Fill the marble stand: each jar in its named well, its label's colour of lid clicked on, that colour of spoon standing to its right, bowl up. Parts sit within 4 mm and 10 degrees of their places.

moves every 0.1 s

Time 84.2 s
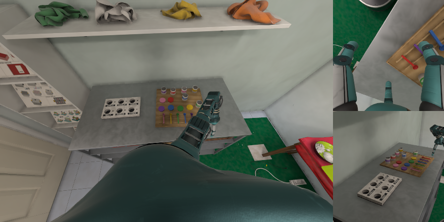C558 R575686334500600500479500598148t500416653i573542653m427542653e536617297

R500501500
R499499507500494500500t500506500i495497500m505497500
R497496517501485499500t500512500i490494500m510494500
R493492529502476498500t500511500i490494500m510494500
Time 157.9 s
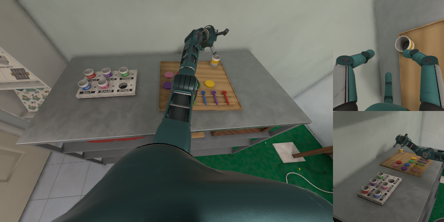C558 R573594424550569553456573448075t500454652i540523653m461523653e520581322

R542499496508494496500
R525506498506495497500
R510513499504497499500
R501510500
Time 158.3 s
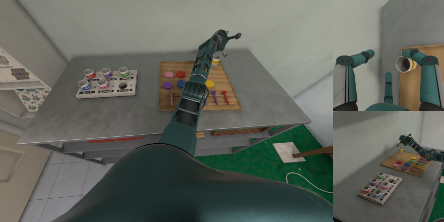C558 R585596423549562562462579451075t500454652i540523653m461523653e528586318

hold
hold
R500501500
hold
R500502500
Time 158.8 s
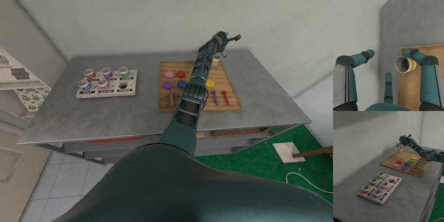C558 R585597423549561562462579452075t500454652i540523653m461523653e528587318

R501507500
R501514499
R501520499
R500523500
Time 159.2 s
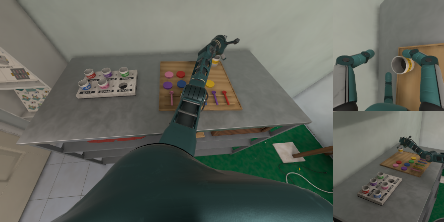C558 R586602423549561562462579452075t500454652i540523653m461523653e528589317

R500518501
R500512500t500503500i497498500m503498500
R500507500t500508500i492496500m508496500
R500505500t500512500i489494500m511494500
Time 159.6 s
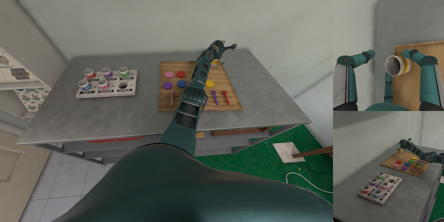C558 R586607423549561562462579452069t500457653i537521653m463521653e528590317

Rt500512500i489494500m511494500
Rt500512500i489494500m511494500
Rt500500499i497498499m503498499
Rt500502498i491495496m509495496
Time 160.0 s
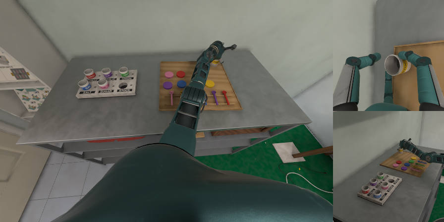C558 R586608423549561562462579452050t500470652i531518654m469518654e528591317

Rt500506497i485491493m515491493
Rt500511496i481489492m519489492
Rt500508497
hold
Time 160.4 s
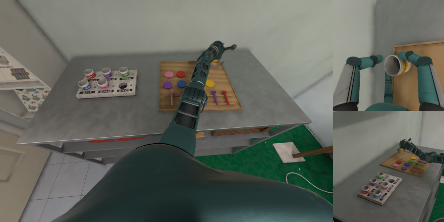C558 R586608423549561562462579452044t500478648i530517652m470517652e528591317

Rt500501500
Rt500500501
hold
Rt500499500
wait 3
R500498500
R500492500e500490501
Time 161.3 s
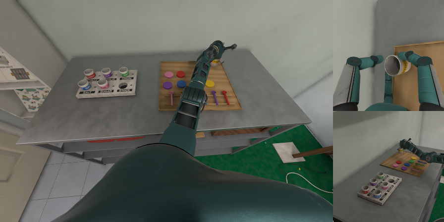C558 R586607423549561562462579452044t500478648i530517652m470517652e528591317

R500485501e500482501
R500479500e500479501
R500476500e500478501
R500477500e500478501
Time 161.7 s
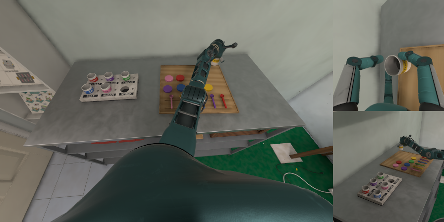C558 R586605423549561562462579452044t500478648i530517652m470517652e528591317

R499481500e500479500
R500481500e500478500
R500480500e500477501
R500479500e500477501
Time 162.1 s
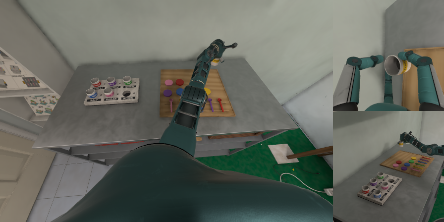C558 R586606423549561562462579452044t500478648i530517652m470517652e528591317

R500480500e500477501
R500479500e500477501
R500480500e500477501
R500479500e500477501
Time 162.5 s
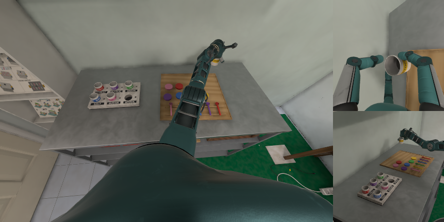C558 R586606423549561562462579452044t500478648i530517652m470517652e528591317

R500480500e500477501
R500484501e500478500
R500492501e500484500
R500497500e500493500
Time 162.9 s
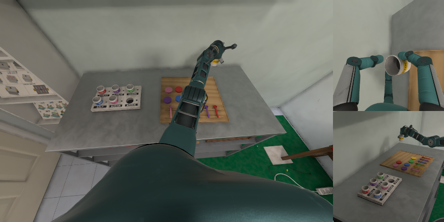C558 R586607423549561562462579452044t500478648i530517652m470517652e528590317

R500501500499500499500
hold
R499500501500500500500
hold
R500500500
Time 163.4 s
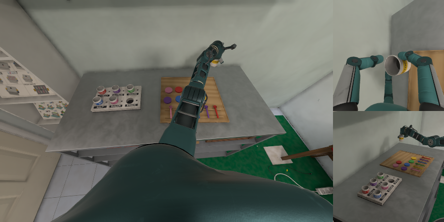C558 R585608423549561562462579451044t500478648i530517652m470517652e527590317

hold
hold
hold
R486504499
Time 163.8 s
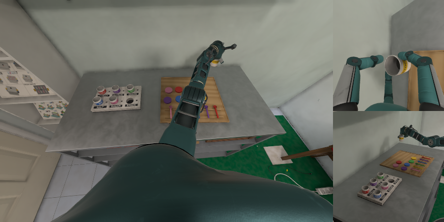C558 R585608423549561562462579452044t500478648i530517652m470517652e527590317

R471508497
R457511494499499501500
R448512490499498501500
R444512486499496500500
